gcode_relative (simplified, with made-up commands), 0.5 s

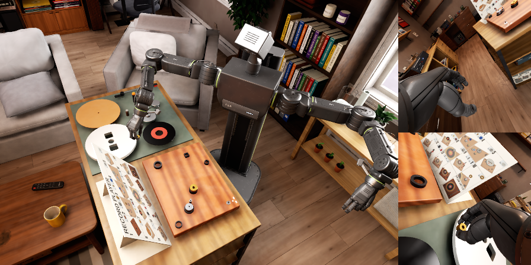R 468 -390 104, 0 -1 -100, 100 -5 0, 11, tips 13 26 104, 20 49 106, 5 50 105, -8 36 47, -19 36 42. L 402 566 176, 0 0 -100, -94 35 0, 43, tips 12 -12 104, 20 -67 105, 5 -67 105, -8 -34 56, -18 -33 50. Base. Camera 1131 220 1067, -63 -27 -73, -45 89 6

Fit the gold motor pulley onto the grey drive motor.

T1 G91 G1 X51.9 Y107.1 Z3.8 A0.1 B0.1 C15.7 S0.0
T2 G91 G1 X0.1 Y0.4 Z-0.2 A0.0 B0.0 C0.0 S42.7
